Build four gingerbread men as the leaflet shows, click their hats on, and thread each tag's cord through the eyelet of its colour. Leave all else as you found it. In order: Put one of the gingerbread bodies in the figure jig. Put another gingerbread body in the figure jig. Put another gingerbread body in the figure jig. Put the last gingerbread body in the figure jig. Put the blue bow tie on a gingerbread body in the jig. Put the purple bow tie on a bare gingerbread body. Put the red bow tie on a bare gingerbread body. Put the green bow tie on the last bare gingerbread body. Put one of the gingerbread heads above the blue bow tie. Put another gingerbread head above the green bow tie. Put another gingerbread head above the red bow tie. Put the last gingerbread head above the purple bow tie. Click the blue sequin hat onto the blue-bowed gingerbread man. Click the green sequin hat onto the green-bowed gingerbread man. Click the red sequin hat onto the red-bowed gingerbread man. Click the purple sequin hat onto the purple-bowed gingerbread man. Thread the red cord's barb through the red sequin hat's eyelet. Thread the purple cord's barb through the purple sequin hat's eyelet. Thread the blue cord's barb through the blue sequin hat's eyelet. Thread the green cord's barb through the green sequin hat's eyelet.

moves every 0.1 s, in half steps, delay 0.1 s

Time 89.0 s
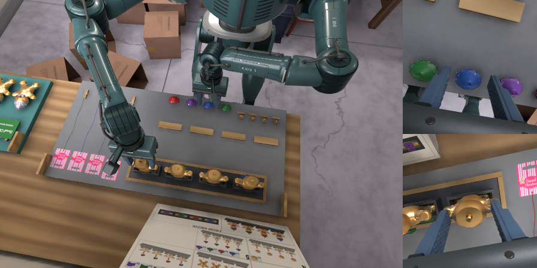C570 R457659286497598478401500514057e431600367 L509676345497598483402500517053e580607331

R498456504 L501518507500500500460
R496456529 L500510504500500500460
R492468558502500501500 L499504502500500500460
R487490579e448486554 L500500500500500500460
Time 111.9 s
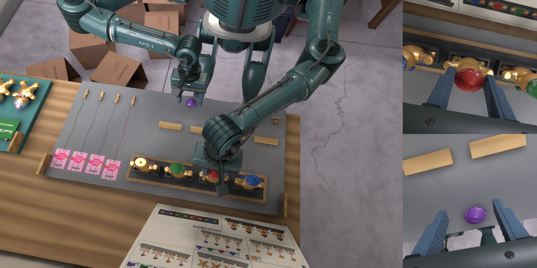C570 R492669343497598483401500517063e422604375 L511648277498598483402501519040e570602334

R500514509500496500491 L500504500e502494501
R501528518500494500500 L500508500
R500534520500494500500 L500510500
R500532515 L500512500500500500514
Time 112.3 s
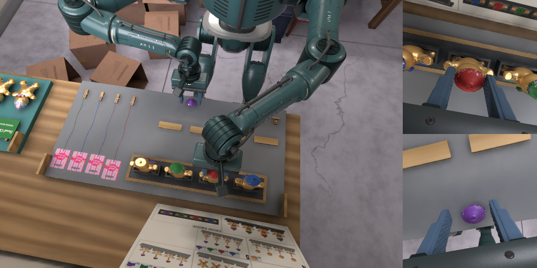C570 R492673346497598483401500514054e422606375 L511650277498598483402501519040e570601334

R501528513501498498500
R500522509
R499520506500498500500
R501520507e503502497
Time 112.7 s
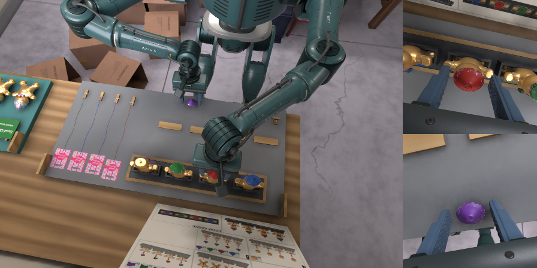C570 R492680348498599483401500512054e421610376 L511651277498598483402501519054e570602334

Re503498497
R500502500
hold
R500502500500500500460
R500502500500500500460
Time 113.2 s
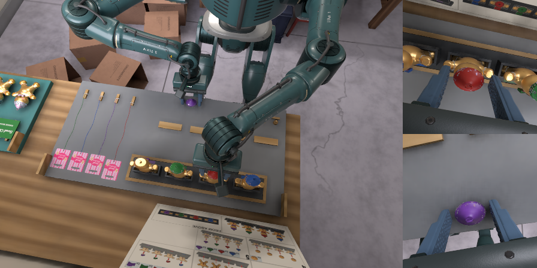C570 R492681349498599483401500512054e422609375 L511651277498598483402501519054e570602334

R500500500500500500460
R500500500500500500460
R500500500500500500490 L500496500
R500500500500500500490 L500476500
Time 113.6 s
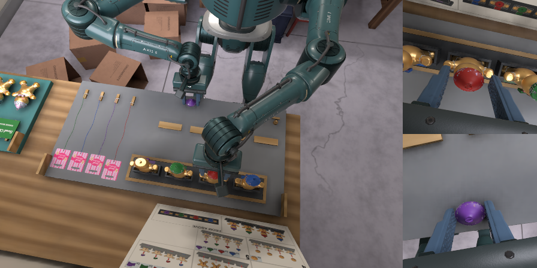C570 R492681349498599483401500512041e422609375 L511651277498598483402501519054e570602334

R500500500500500500490 L500454504
L509446528
L522450554
L532468575
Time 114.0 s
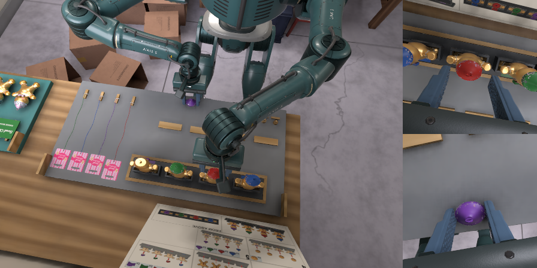C570 R492681349498599483401500512041e422609375 L512643280498598483402501519054e573598333

R500498500 L537484590e592484495
R500488500 L537490590502500501500e579480500
R500472500 L535492585502500501500
R501456498 L527496567
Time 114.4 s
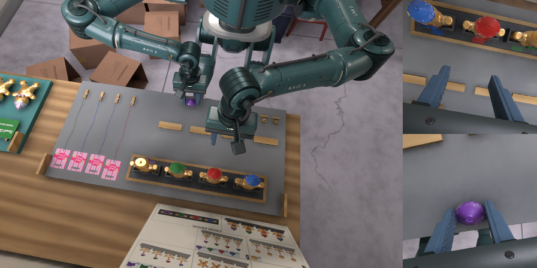C570 R492680349498599483401500512041e422609375 L519638298497598482402501519054e591593332

R497448492 L518498547
R481448470500502500500 L508500526
R467452442 L503500508
R457460424
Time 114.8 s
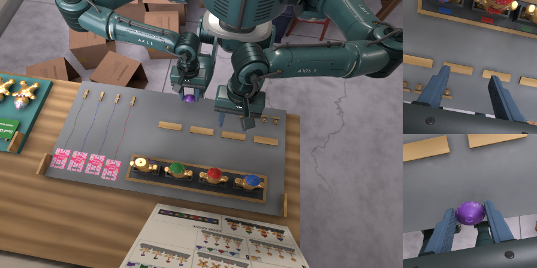C570 R490669346498598483401500513041e420604377 L524637309497598482402500519054e598592332

R453468418500502500500
R452470415
R451470413499502502500e503486497
R451470413e511484490
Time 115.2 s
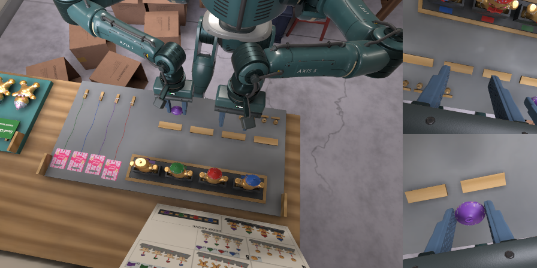C570 R480661329498599483401501514041e419601380 L524637309497598483402501519054e598592332

R452472415497502501500e512490488
R452472415e516492483
R452470415500502500500
R456472422500502500500
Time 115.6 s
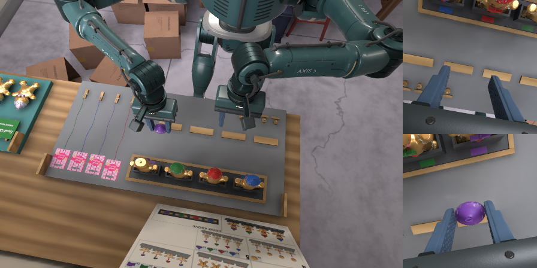C570 R469655310498599483401500515041e422599377 L524637309497599483402501519054e598592332

R461476430
R470482445497502501500
R478488460
R487494479
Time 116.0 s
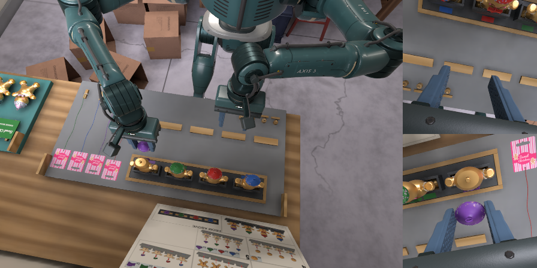C570 R460649295498599483401501516041e427598371 L524637309497599483402501519054e598592332

hold
hold
hold
R498502479498498499500
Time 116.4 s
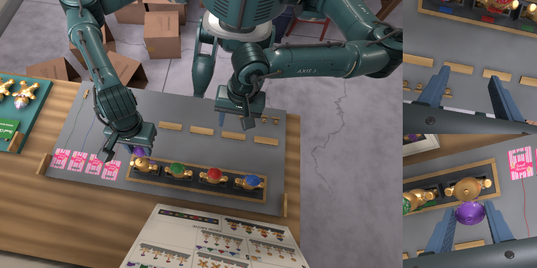C570 R458648292497598483401500517041e428598370 L524637309497599483402501519054e598592332

R496504463496494498500
R497508468496494498500
R498510479
R500510491
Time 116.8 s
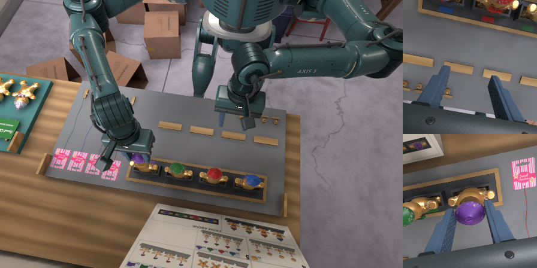C570 R458649287499598481401501513041e431599367 L524637309497599483402501519054e598592332

R501510498498500499500
R500510500
R500510500
R500510500
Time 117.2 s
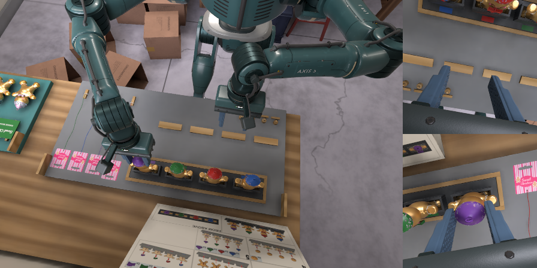C570 R457652285499598480401502513041e431601367 L524637309497599483402501519054e598592332

R500512500
R500512500e499498502
R500516500
hold
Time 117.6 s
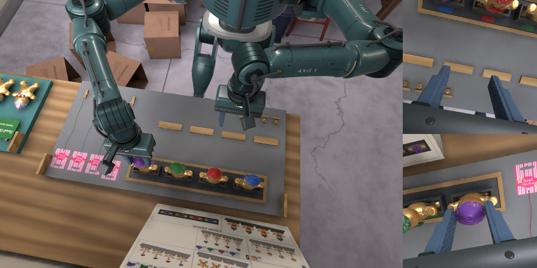C570 R457653285499598479401502513041e431601367 L524637309497598483402501519054e598592332

hold
R500508500
R500502500
R500496500
R500492500
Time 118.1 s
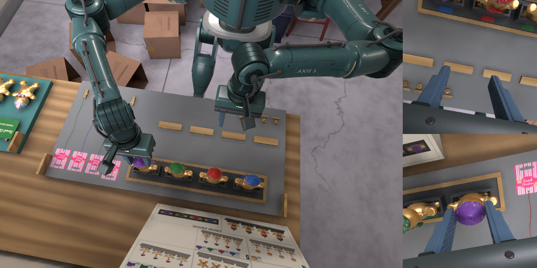C570 R457653285499598479401502513041e431601367 L524637309497599483402501519054e598592332

R502486501
R502484501
hold
hold
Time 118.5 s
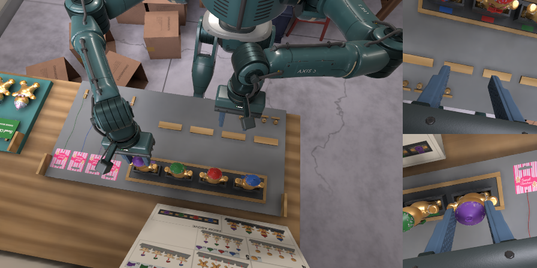C570 R458650285499598480401502513041e431600367 L524637309497599483402501519054e598592332

hold
R500506500
R500510500
R500510500
R499510502500500500514
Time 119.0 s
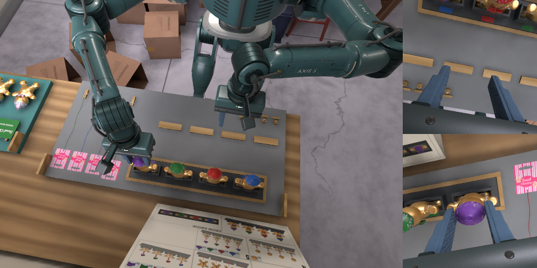C570 R458651285499598480401502513041e432600367 L524637309497599483402501519054e598592332

hold
R498502499
hold
R500496500
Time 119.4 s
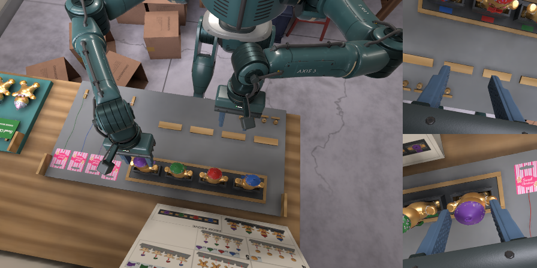C570 R457653286499598480401502513055e431601367 L524637309497599483402501519054e598592332

R502476501
R501454503501502498466
R495454515503510497500
R490470533504522495500
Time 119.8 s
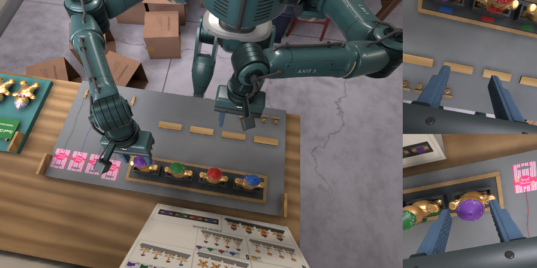C570 R457648286500598480401502514049e432599367 L524637309497599483402501519054e598592332

R487494545505530493500e471488526
R485512548508534492500
R486520551508534492500
R486522551508534492500
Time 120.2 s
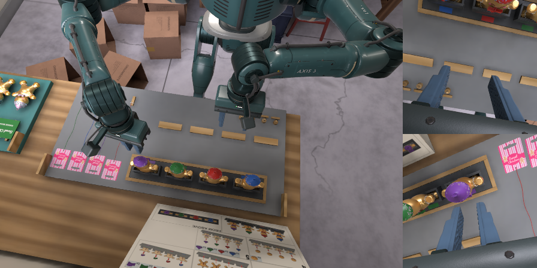C570 R455646296500599484407506537021e424597374 L524637309497599483402501519054e598592332

R486522551508534492500
R486522551508536492500
R486520551506536492500
R486520551506534492500
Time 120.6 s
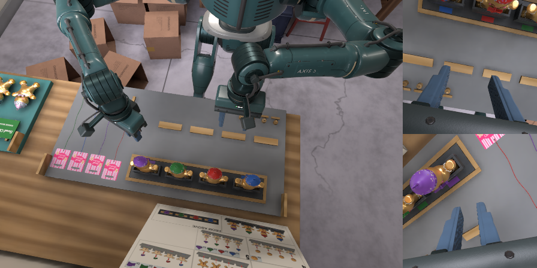C570 R452650306502599488419509558021e419599380 L524637309497599483402500519054e598592332

R486520551508534492500
R487522549508534491500
R487520549508534492500e476504540
R486520551508534492500
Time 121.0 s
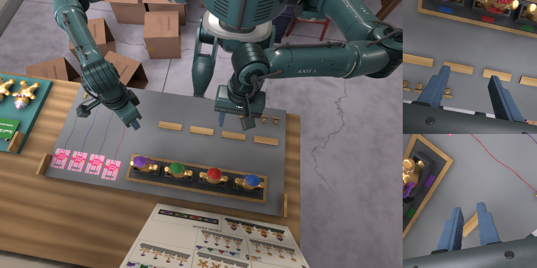C570 R449655317506599492438510578021e413602389 L524637309497599483402500519054e598592332

R489520550508534492500
R487522549508536492500
R487520549508536492500
R486520551506534492500
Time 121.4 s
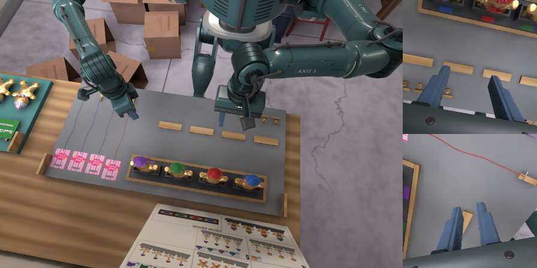C570 R447659328510599495462509592021e408603398 L524637309497599483402501519054e598592332

R487520549506534492500
R487520549508534492500
R487520549508534492500
R487520549506534492500
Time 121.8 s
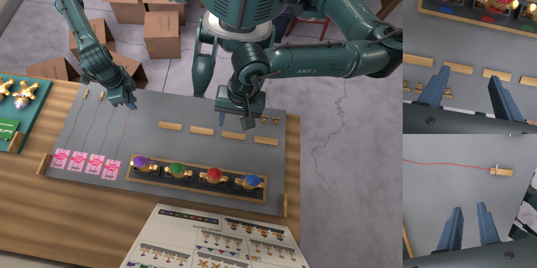C570 R444664339515599496488506599021e404606409 L524637309497599483402501519054e598592332

R489520545506532492500
R489522539508528492500
R493530525504518495500
R497536512501508498500
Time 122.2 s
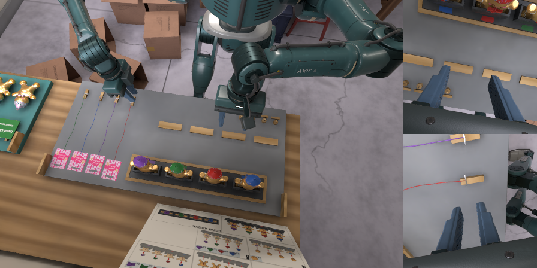C570 R442668349520598497513501599021e402608420 L524637309497599483402501519054e598592332

R500526504
hold
hold
hold
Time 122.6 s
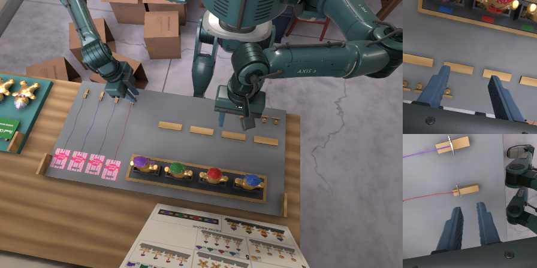C570 R441673351521598496516500599021e402610422 L524637309497599483402501519054e598592332

R495510491500504500493
R493520486500506500500
R495522487502506501500
R498520490500504500500
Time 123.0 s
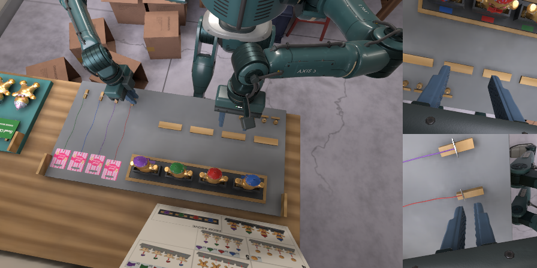C570 R440676349520598496519500598014e402610421 L524637309497599483402501519054e598592332

R499518497
R500516500
hold
R500506500
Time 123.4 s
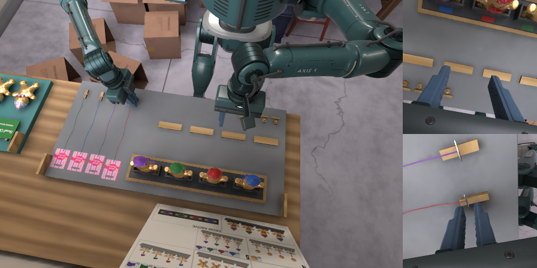C570 R440679348520598496520500598014e402611419 L524637309497598483402501519054e598592332

R500506500500500500486
hold
hold
hold
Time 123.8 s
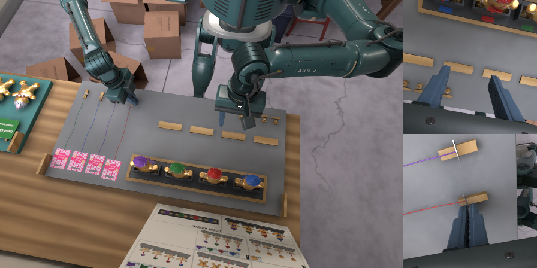C570 R440679348520598496520500598002e402611419 L524637309497598483402501519054e598592332

R500498500
R500482500
R500468500
R500464500
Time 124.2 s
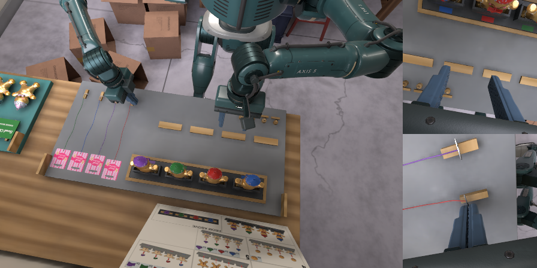C570 R440677348520598496521500598001e402610420 L524637309497599483402501519054e598592332

R500476500
R500490500
hold
hold
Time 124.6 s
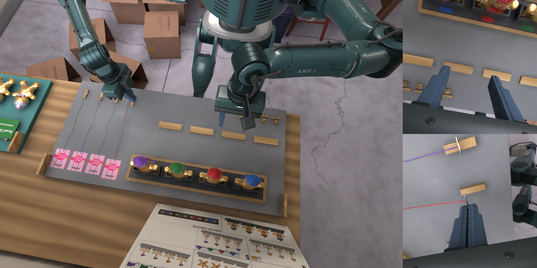C570 R440672348520598496520500598001e402610421 L524637309497599483402501519054e598592332

hold
R499498497500502500500 L500500500499500502474
R497486488499508497500 L497502497494496504500
R496470474497516497500 L496502494488492503500
R494456464495524496500e501486492 L493502490482490505500e502498501
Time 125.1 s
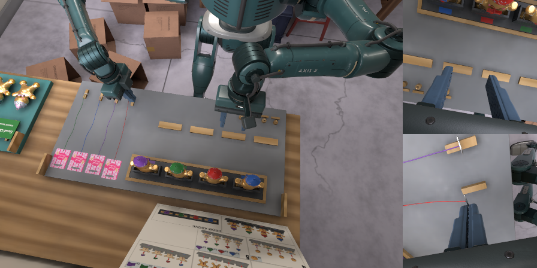C570 R440670346521598494525501597001e402609420 L523637308496598480401499517038e599592332

R491448457492530492500e502484490 L492502488476488509500e505494502
R490442452492532492500 L492502488474486510500
R491440450492534492500 L490500487474484510500
R490440448492534492500 L491502485473484512500
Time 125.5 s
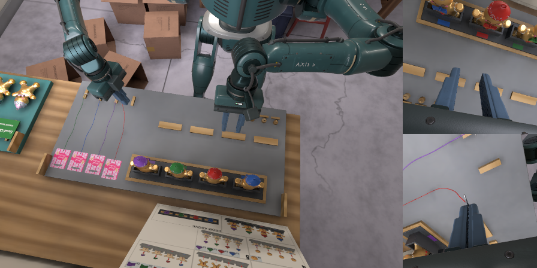C570 R438660338523596485543503590001e402607418 L522638306493593465400496509028e600591333

R488440447491534490500 L491504485473486512500
R489440449491534490500 L491502485475486513500
R489440449492534492500 L490502487475486513500
R492442444492534492500 L492502488476488514500
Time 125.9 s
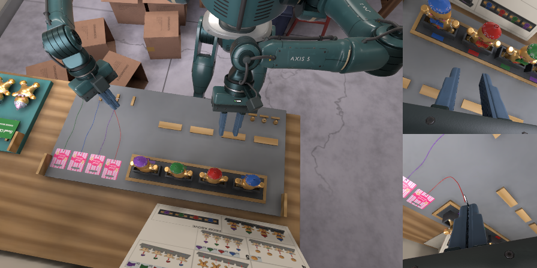C570 R436646327525593473566505575001e403604414 L520638303490584446401487498028e600591333

R491446441492534492500 L494502489479490513500
R492448438492534492500e511474470 L495502491483492510500
R495450437491534492500e513474464 L495500496488490508500
R497454433491534492500 L499500497496478520500
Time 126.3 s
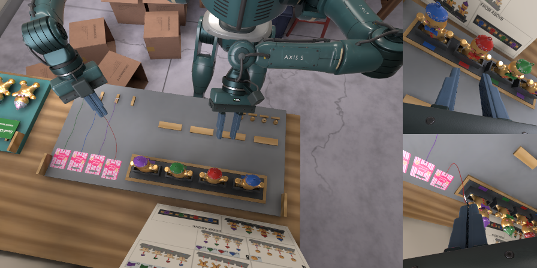C570 R433634314521590462583504555001e405600406 L519639300488573432403477493028e599593332

R498458429492534492500 L500502500504462537500
R499458428492534492500 L501500498509446554500
R501458428491534492500 L501500498510434566500e504532495
R499460428491536492500 L500500500511428570500
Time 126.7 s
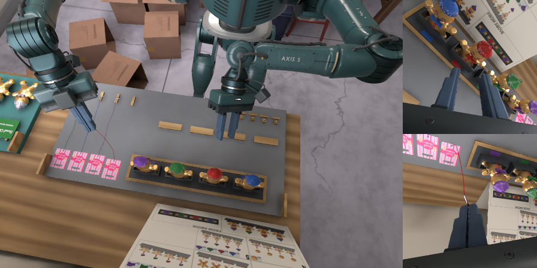C570 R433623296515586451596500528001e411595394 L518639300488571430423449461028e599599331

R500460426492536492500 L500500500510426572500
R506460426492534492500e542472444 L500500500510426572500
R515460426491532492500e547468448 L500500500510426572500
R540466430491528492500 L499500502511428570500
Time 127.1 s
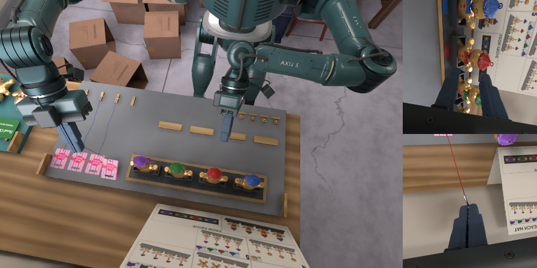C570 R433615282507583444600495505001e418591384 L518639300488571430481429432028e599606330

R567476438493522490500 L500500500511428570500
R590486454496512489500 L500500500510428572500
R601496470498502490500 L500500500511430570500e494546504
R604502478497498492500 L500500500508440560500
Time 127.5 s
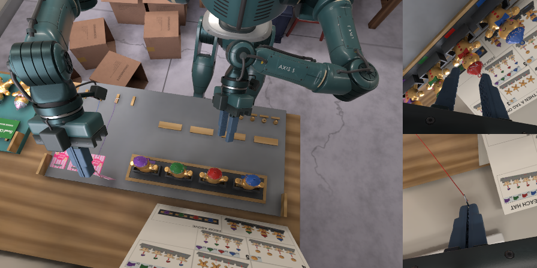C570 R449610268504579439599487489001e431586371 L518639300488571430562451439028e597619331

R605504481497496492500 L500500500506452546500
R607504481499496493500e545494472 L497502497498472530500
R606504483499496493500e550492470 L495502491488488517500
R606502483500496491500e554498471 L494502489481492513500
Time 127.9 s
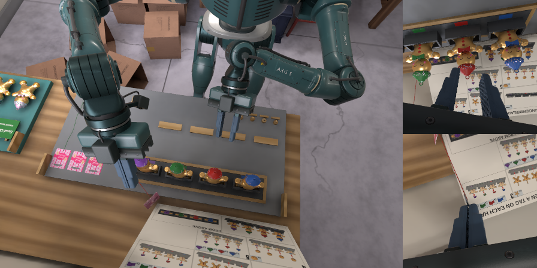C570 R469610264509578438598482491001e438586366 L518639299488569429588475461028e596624331

R604506482500496491500e557502470 L492502488476490516500e505512502
R604510482500496491500e561504470 L490502487472490518500e505514504
R602520486504496491500e562508473 L491504485471492520500e505518504
R585548496512496492500 L491504485473492521500
